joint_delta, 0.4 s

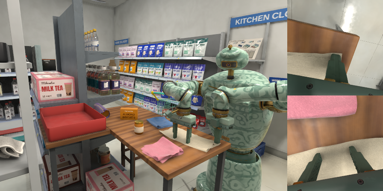R joints 117 2 -90 67 -122 112 20, 612 26 14, 0 0 -100, 15 -99 0, 62. L joints 137 36 -111 119 132 -91 104, 493 136 14, 1 1 -100, 0 100 1, 0. Torso joints 107. Base. Camera 1204 545 374, -57 -80 -20, -82 58 2

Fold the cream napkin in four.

R499499499499500500500499 L506513497513504497501501 B500500500
